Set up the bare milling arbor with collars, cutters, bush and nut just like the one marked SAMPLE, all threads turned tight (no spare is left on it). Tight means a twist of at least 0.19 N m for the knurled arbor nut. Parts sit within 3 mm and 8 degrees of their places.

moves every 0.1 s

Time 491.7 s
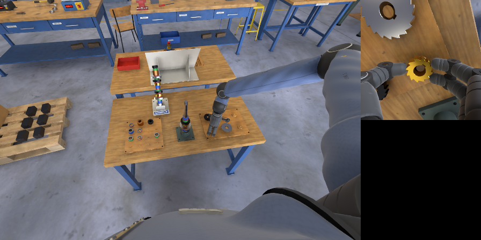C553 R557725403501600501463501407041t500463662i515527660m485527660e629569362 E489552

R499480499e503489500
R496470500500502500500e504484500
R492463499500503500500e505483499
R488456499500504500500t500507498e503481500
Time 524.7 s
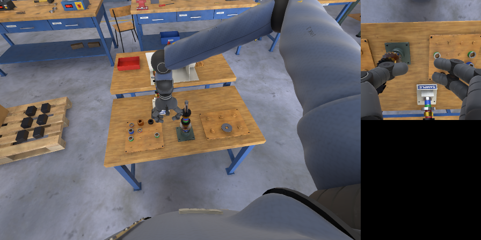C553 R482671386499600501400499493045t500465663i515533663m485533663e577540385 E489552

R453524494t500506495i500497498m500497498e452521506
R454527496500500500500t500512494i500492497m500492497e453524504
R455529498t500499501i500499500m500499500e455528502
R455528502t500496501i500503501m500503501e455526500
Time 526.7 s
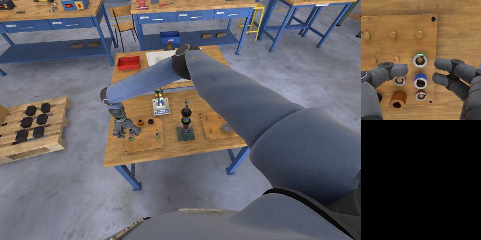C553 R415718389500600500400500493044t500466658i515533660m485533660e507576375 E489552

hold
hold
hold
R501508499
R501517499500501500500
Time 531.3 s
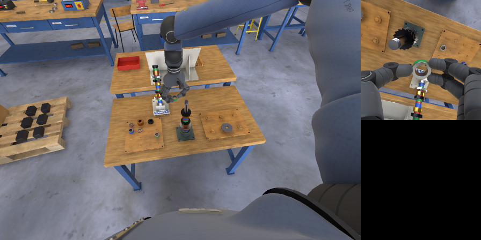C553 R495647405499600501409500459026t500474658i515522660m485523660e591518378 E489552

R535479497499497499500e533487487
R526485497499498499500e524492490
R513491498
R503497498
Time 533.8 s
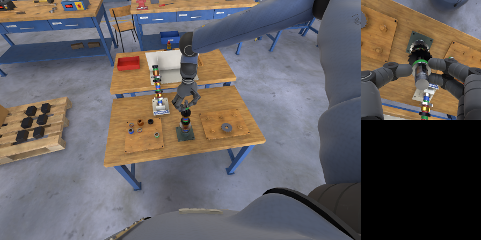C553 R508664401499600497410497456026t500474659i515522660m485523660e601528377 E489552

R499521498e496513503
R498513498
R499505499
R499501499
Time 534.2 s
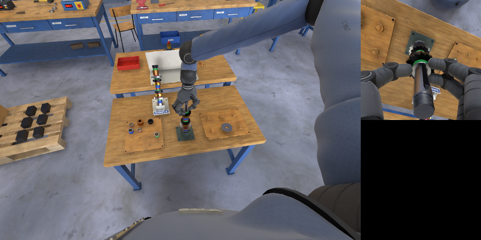C553 R508671401499600497410497456026t500474659i515522660m485523660e600531378 E489552

hold
hold
Rt500503499i500498498m500497498
Rt500501500i500499500m500499500
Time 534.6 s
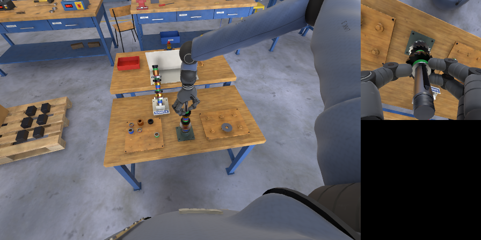C553 R508671401498600497410497456027t500473659i515522660m485523660e600532378 E489552

Rt500499500i500501500m500501500
Rt500498500i500502500m500502500
Rt500497500i500504500m500503500
Rt500496500i500505500m500504500
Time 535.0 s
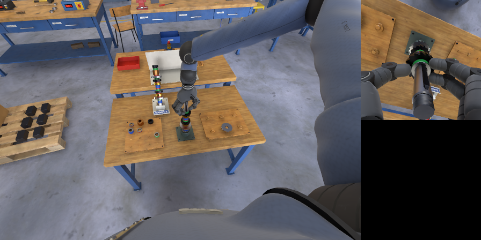C553 R508671401498600497410497456032t500471659i515525660m485525660e600531378 E489552

Rt500495500i500506500m500505500
Rt500498500
hold
Rt500501500
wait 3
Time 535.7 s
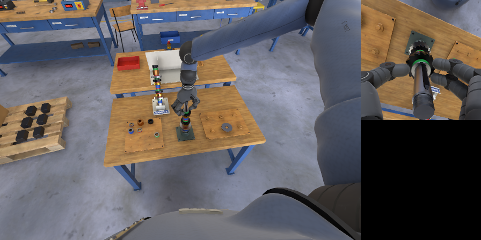C553 R508671401498600497410497456039t500468659i515530660m485530660e600531378 E489552

R504492492t500498500i500503500m500503500
R511486484
R521487476
R531494472t500497500i500503500m500503500e533496486
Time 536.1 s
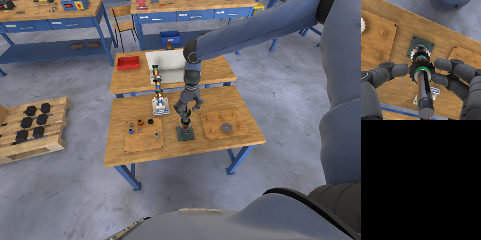C553 R514667395498600498410498456043t500467659i515532660m485532660e607529374 E489552

R539504475t500494507i500511513m500511513
R541512481t500485516i500517517m500517517
R542520488500501499500t500479516i500515513m500515513
R542523495i500510506m500510506e540528480
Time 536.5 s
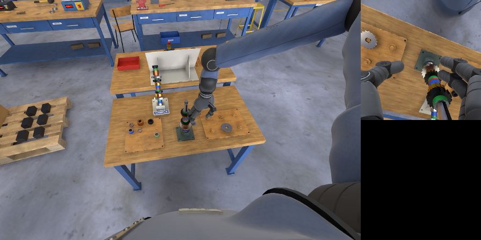C553 R531673387499600498410498456075t500452673i515549676m485549676e623533367 E489552

R541525501i500507502m500507502e539530479
R540527505500501499500i500504501e530522482
R538528509501501499500e525516484
R536528513501501500500e524525483
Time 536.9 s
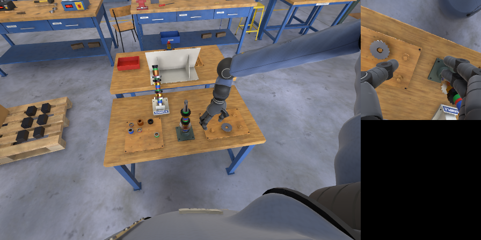C553 R550685389499600498410498457090t500443677i515555678m485555678e637543359 E489552

R536528516501501500500
R536529517502501499500
R535528520502501499500
R533528521
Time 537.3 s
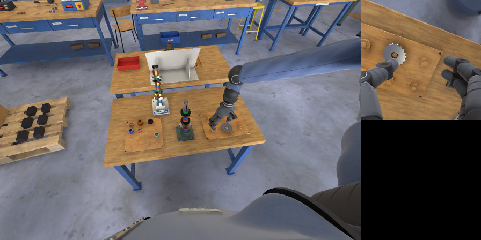C553 R566699397500600499409499458090t500443676i515555678m485555678e644552353 E489552

R532527520501501500500
R530525520
R525520516502501499500
R517513511
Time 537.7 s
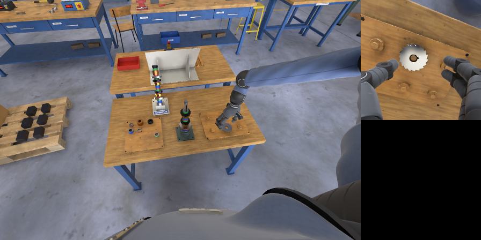C553 R580710406500600499409499459090t500443676i515555678m485555678e646557351 E489552

R508506505
R502500501
hold
R499498499
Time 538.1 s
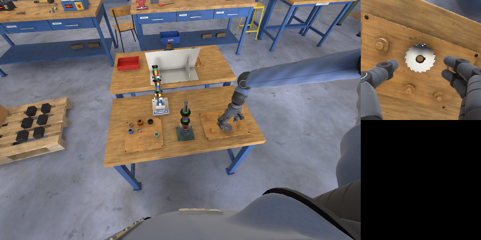C553 R582712407500600500408500460090t500443676i515555678m485555678e646558351 E489552

hold
hold
hold
R498499499
hold
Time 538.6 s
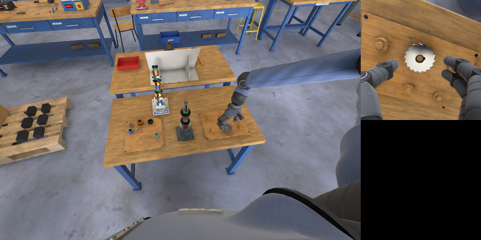C553 R582712407500600500408500460090t500443676i515555678m485555678e646558351 E489552

hold
hold
R501507499
R502515500
R502519500
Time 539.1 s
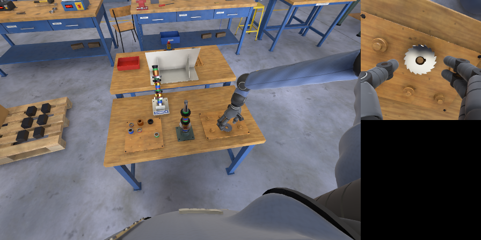C553 R583716408500600500409500460090t500443676i515555678m485555678e645561352 E489552

R500517500t500501500i500499500m500499500
R499514499t500505500i500497500m500496500
R499510498t500502500i500498500m500498500
R499505498t500505500i500496500m500495500
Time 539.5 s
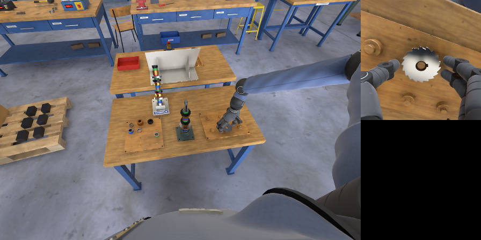C553 R583723407500600500409500460085t500446676i515553678m485553678e643565353 E489552

Rt500499500i500500501m500500501
Rt500499500i500501500
Rt500504500i500496500m500496500
Rt500512491i500488491m500488491
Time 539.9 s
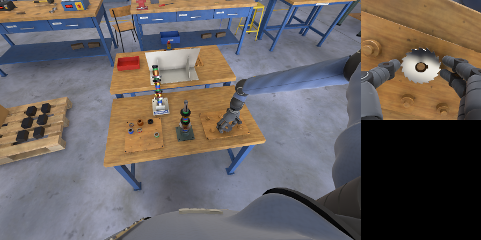C553 R583724407500600500409500460079t500449676i515550678m485550678e643565353 E489552

hold
R499498499500500501500t500503502i500499502m500499502
Rt500509505i500497506m500497506
Rt500516503i500491504m500490504
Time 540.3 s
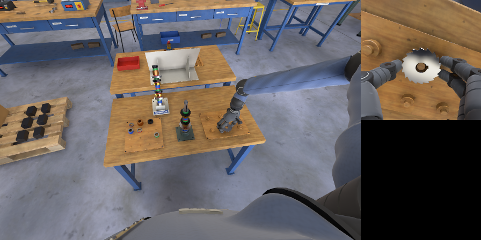C553 R583724408499600500408499460072t500453676i515547677m485547677e643565352 E489552

Rt500517499i500488500m500488500
Rt500519496i500485498m500484498
Ri500485498
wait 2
R499491499
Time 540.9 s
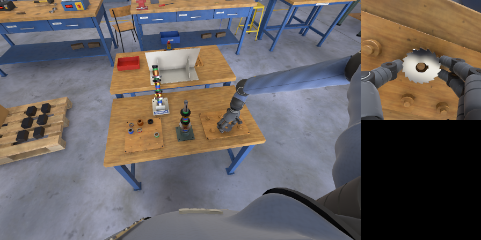C553 R583724408499600500409499460070t500453676i515546678m485546678e644565352 E489552

R497481499
R490469499
R483459499500498499500
R477452500500494499500
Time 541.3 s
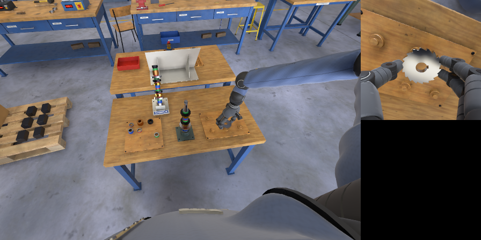C553 R579712407500600500409500459070t500453676i515546678m485546678e645560351 E489552

R473450500500490500500
R471451500500487500500e491477509
R470452499499485500500e489476511
R469452499499484500500e487477510
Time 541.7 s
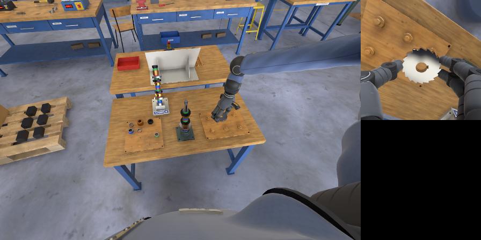C553 R565689408499600500420500440070t500453676i515546678m485546678e643549354 E489552

R468452498499484499500e486477511
R468452499500483499500e485476511
R466453498500482500500e483476511
R465454497499482500500e480476512
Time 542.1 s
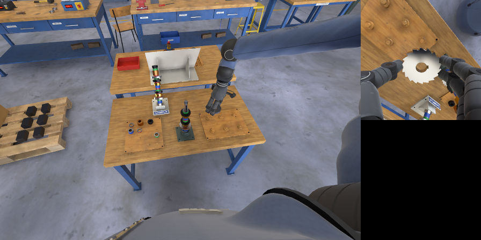C553 R551669408499600501439500421070t500453676i515546678m485546678e637538358 E489552

R465455497499482499500e480478512
R463456497500483500500e477477512
R461458495499482500500
R459461493499482500500
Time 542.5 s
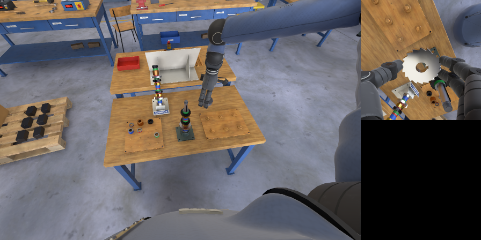C553 R535651407500600500463500407070t500453676i515546678m485546678e627527364 E489552

R457464493500484500500
R453469492500484500500e465481515
R451475491500485500500e463483515
R450483490500486500500e460490516
